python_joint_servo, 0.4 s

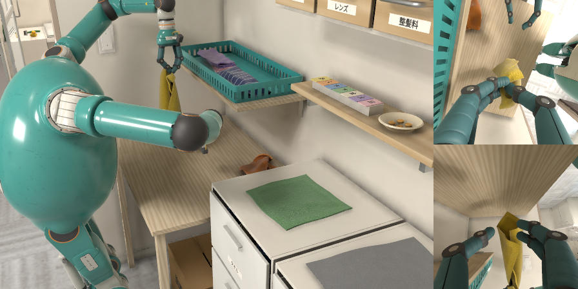R joints 76 68 -81 114 132 -30 -151, 399 -41 204, 0 83 -56, -100 0 1, 36, tips 0 -27 145, 12 26 146, -12 26 147. L joints 117 67 -80 105 -59 90 -101, 399 143 396, -1 -11 -99, -97 -25 4, 0, tips 0 6 142, 12 -2 143, -12 -10 146. Torso joints 485. Base. Camera -68 -1414 868, 34 83 -43, 92 -39 -3
right.servo_j([1.331, 1.195, -1.414, 1.996, 2.307, -0.515, -2.633])
right.gripper.move(0.036)
right.move_thumb(0.000, -0.027, 0.145)
right.move_index(0.012, 0.026, 0.146)
right.move_middle(-0.012, 0.026, 0.147)
left.servo_j([2.037, 1.178, -1.389, 1.840, -1.031, 1.570, -1.770])
left.gripper.move(0.000)
left.move_thumb(0.000, 0.006, 0.142)
left.move_index(0.012, -0.002, 0.143)
left.move_middle(-0.012, -0.010, 0.146)
torso.move(0.485)
base.move(0.000, 0.000, 0.000)

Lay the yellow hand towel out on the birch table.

right.servo_j([1.309, 1.168, -1.376, 1.980, 2.310, -0.516, -2.630])
right.gripper.move(0.035)
right.move_thumb(0.000, -0.027, 0.146)
right.move_index(0.012, 0.026, 0.147)
right.move_middle(-0.012, 0.025, 0.147)
left.servo_j([2.049, 1.187, -1.425, 1.869, -1.028, 1.539, -1.479])
left.move_thumb(0.000, -0.002, 0.138)
left.move_index(0.012, 0.002, 0.141)
left.move_middle(-0.012, 0.002, 0.141)
